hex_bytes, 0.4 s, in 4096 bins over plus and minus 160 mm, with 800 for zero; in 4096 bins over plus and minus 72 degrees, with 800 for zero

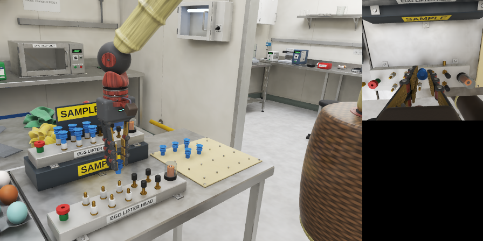R -159 352 709, 1 100 0, 75 -1 66, 24. Base. Camera 1319, 1 31 95, 100 -5 0

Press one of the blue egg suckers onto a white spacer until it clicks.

6FC3FE79F7FC806801FF4800800800
